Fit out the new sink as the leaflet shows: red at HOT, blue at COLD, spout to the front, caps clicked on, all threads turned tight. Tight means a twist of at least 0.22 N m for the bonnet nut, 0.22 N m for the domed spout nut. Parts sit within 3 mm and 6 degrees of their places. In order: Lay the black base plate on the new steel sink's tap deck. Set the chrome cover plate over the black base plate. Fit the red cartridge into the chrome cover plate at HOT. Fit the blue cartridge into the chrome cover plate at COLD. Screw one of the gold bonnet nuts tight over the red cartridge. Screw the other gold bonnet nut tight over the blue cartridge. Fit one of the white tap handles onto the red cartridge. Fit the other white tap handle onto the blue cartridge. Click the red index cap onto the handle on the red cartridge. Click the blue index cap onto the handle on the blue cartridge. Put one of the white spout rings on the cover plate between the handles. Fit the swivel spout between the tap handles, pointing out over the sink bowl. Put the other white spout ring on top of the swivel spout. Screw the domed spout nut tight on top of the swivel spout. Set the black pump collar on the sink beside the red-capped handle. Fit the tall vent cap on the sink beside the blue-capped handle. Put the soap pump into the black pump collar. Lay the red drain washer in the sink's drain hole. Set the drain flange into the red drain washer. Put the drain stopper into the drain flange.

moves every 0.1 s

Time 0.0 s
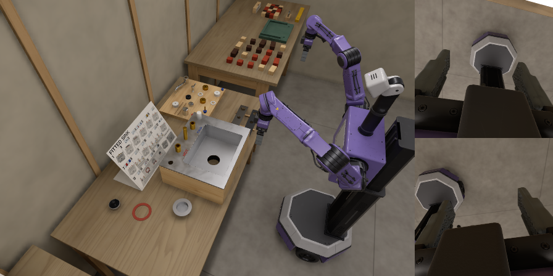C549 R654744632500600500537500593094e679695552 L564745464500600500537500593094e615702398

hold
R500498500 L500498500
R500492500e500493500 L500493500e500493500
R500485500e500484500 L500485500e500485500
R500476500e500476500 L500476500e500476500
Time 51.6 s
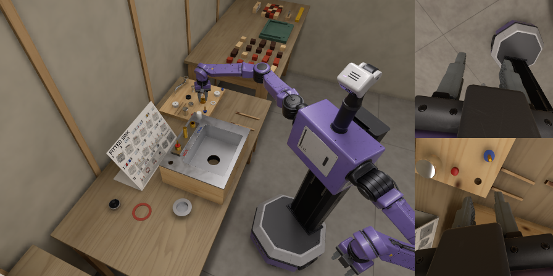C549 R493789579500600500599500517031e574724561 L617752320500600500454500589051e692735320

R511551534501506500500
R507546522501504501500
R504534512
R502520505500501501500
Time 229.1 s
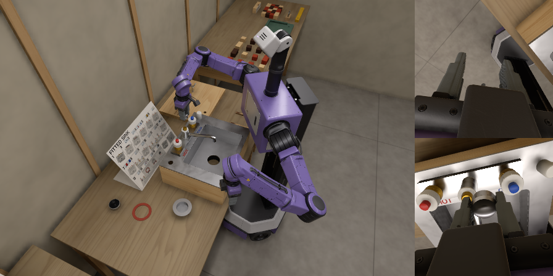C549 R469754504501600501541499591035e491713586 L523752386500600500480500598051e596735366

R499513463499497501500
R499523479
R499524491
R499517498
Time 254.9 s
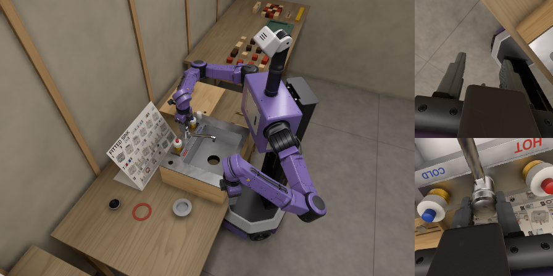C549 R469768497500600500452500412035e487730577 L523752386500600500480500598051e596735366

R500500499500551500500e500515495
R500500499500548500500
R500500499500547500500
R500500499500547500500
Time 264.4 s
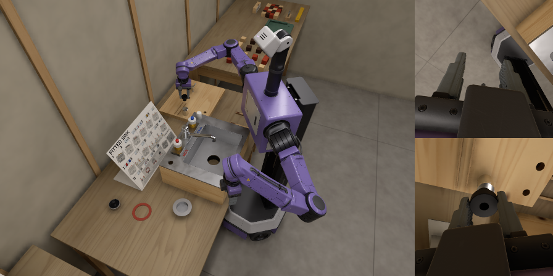C549 R462790585500600500600500505039e535727627 L523752386500600500480500598051e596735366

R494470432500483500500e461509484
R494471432500483500500e457510480
R494472432500484500500e454507476
R494473432500484500500e453505472
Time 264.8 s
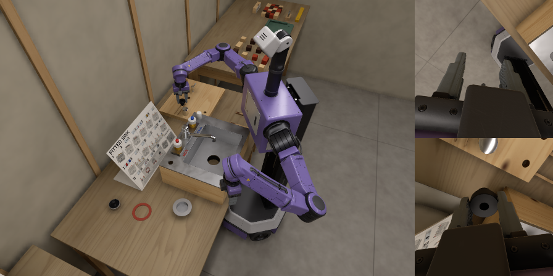C549 R460781563500600501597500524039e521730621 L523752386500600500480500598051e596735366

R494473432500483500500e453503468
R494472432499483500500
R494472432499483500500
R494473432499483500500
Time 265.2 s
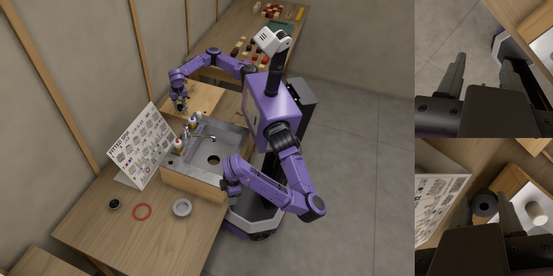C549 R459772542500600500591500541039e506730610 L523752386500600500480500598051e596735366

R494473432500483500500
R494473431500483500500
R494474431500483500500e465487444
R494475430500483501500
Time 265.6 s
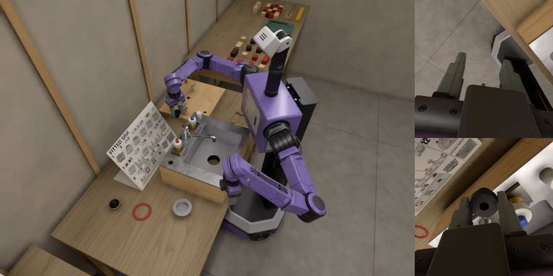C549 R457763520501600501581499558039e493725593 L523752386500600500480500598051e596735366

R494477430499483501500
R494480430499483501500
R494482429499483500500
R494486428499482500500
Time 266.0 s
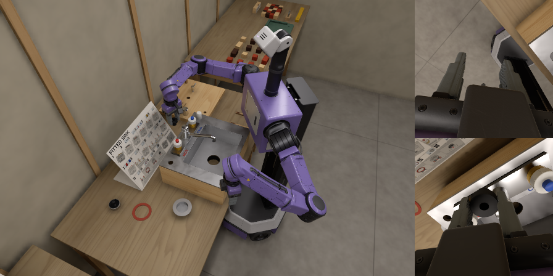C549 R455756497500600501569499572039e486720573 L523752386500600500480500598051e596735366

R493491428499482500500
R493498428499482501500e499495428
R493507429499483501500
R494519434499484501500
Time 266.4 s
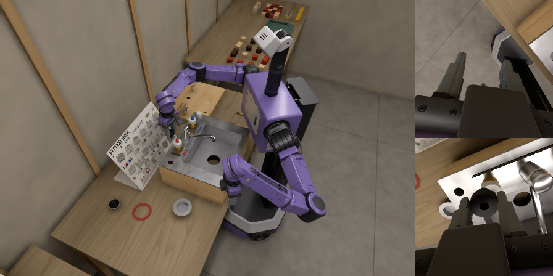C549 R453755474501600501554499584039e485716549 L523752386500600500480500598051e596735366

R494532442499486501500
R495546456499489501500
R496556469499492501500
R497556482
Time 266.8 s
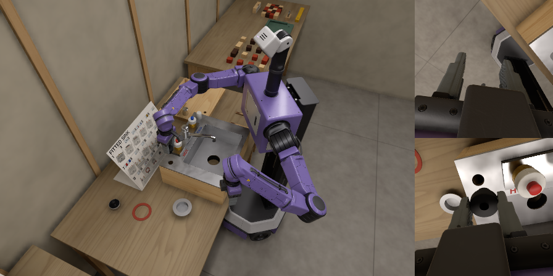C549 R452767458501600501542499591039e489721532 L523752386500600500480500598051e596735366

R498549492
R499532498
hold
R500506501
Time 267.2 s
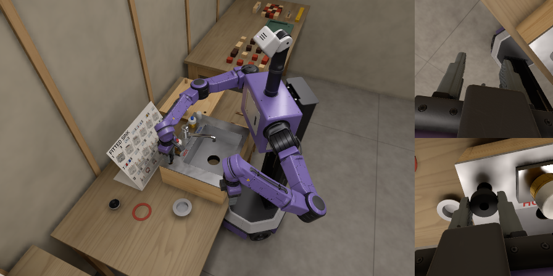C549 R452779455500600500540500592039e490728530 L523752386500600500480500598051e596735366

hold
hold
hold
R500502501
R500505501
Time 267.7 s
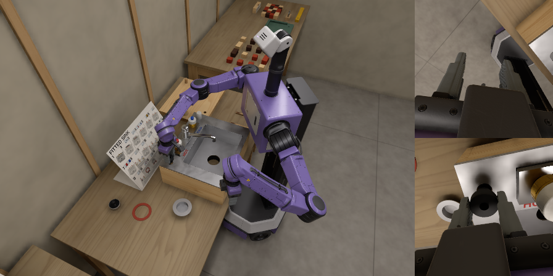C549 R452780456500600500540500592039e489728531 L523752386500600500480500598051e596735366

R500506501
R500507500
R500506500
R501506500
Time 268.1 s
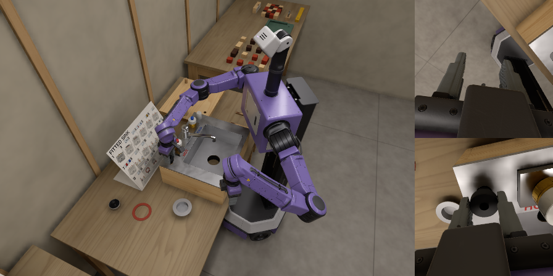C549 R452782456500600500540500592039e489729531 L523752386500600500480500598051e596735366

R501505500
R500504501
hold
hold
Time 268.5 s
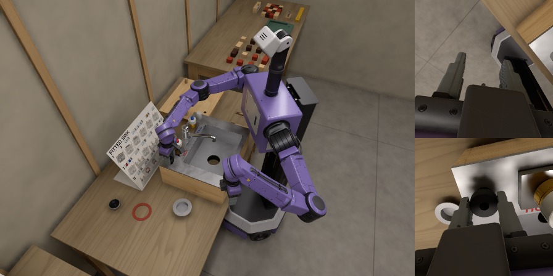C549 R452783456500600500540500592039e489730531 L523752386500600500480500598051e596735366

R500500500
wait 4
R501500500500499500500
hold
hold
hold
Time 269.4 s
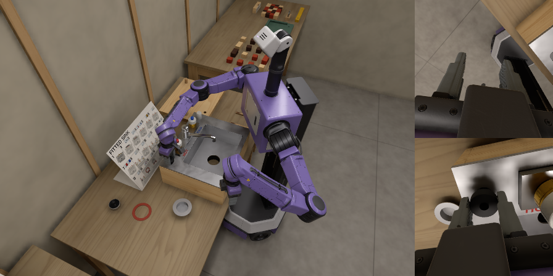C549 R452783456500600500539500592039e489730531 L523752386500600500480500598051e596735366

R501504500
R501509500
R501513500
R500513500
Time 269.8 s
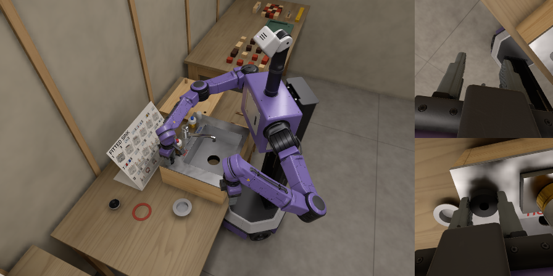C549 R452786456500600500539500592039e490731531 L523752386500600500480500598051e596735366

R500509500
R501505500500500500516
hold
hold
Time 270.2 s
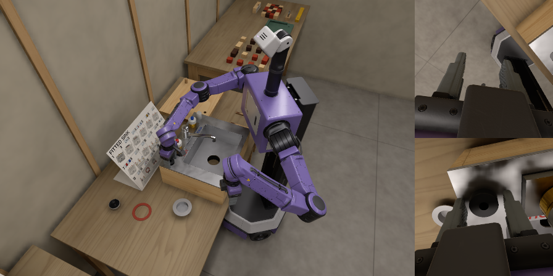C549 R452788456500600500539500592055e490732531 L523752386500600500480500598051e596735366

hold
R499497501
R500485501
R500469503
R501452507
